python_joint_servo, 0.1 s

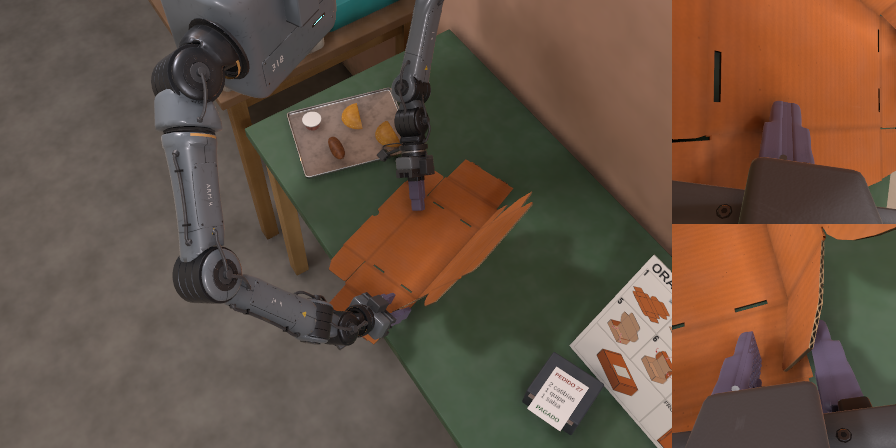R joints 45 46 -107 75 0 23 40, 417 -167 37, 20 76 -61, 97 -23 3, 40. L joints 19 46 -95 92 20 -6 86, 309 103 20, 48 -62 -62, -24 -77 59, 0. Torso joints 587. Base. Camera 823 -812 1618, -35 40 -85, 82 57 -7
right.servo_j([0.787, 0.794, -1.863, 1.308, -0.005, 0.405, 0.694])
right.gripper.move(0.040)
left.servo_j([0.336, 0.801, -1.656, 1.608, 0.343, -0.106, 1.502])
left.gripper.move(0.000)
torso.move(0.587)
base.move(0.000, 0.000, 0.000)

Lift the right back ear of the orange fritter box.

right.servo_j([0.804, 0.777, -1.841, 1.268, -0.098, 0.463, 0.809])
left.servo_j([0.335, 0.790, -1.658, 1.595, 0.334, -0.113, 1.504])
